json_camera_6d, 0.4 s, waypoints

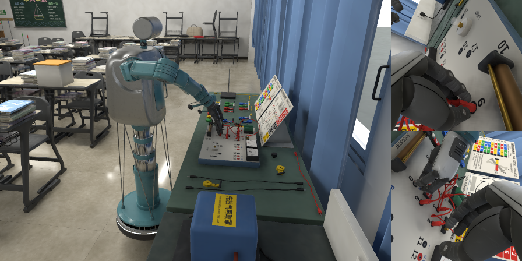R 130 -54 1597, 42 89 18, 39 -36 85, 19, tips 15 30 124, 24 63 125, 6 64 125. L 150 11 1776, 31 91 26, -14 -23 96, 2, tips 13 -38 123, 25 -55 126, 7 -54 125. Base. Camera 759, 0 -92 -39
{"right": {"position": [0.130, -0.054, 1.597], "rotation": [-0.819, 0.289, 0.496, 0.387, -0.360, 0.849], "gripper": 0.019, "thumb": [0.015, 0.030, 0.124], "index": [0.024, 0.063, 0.125], "middle": [0.006, 0.064, 0.125]}, "left": {"position": [0.150, 0.011, 1.776], "rotation": [-0.939, 0.339, -0.054, -0.139, -0.231, 0.963], "gripper": 0.002, "thumb": [0.013, -0.038, 0.123], "index": [0.025, -0.055, 0.126], "middle": [0.007, -0.054, 0.125]}, "base": [0.000, 0.000, 0.000]}

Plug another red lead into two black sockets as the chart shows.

{"right": {"position": [0.132, -0.054, 1.598], "rotation": [-0.819, 0.289, 0.496, 0.387, -0.360, 0.849], "gripper": 0.026, "thumb": [0.015, 0.026, 0.124], "index": [0.024, 0.067, 0.125], "middle": [0.006, 0.067, 0.125]}, "left": {"position": [0.150, 0.014, 1.779], "rotation": [-0.939, 0.340, -0.054, -0.138, -0.228, 0.964], "gripper": 0.000, "thumb": [0.013, -0.038, 0.123], "index": [0.025, -0.054, 0.126], "middle": [0.007, -0.054, 0.125]}, "base": [0.000, 0.001, 0.000]}
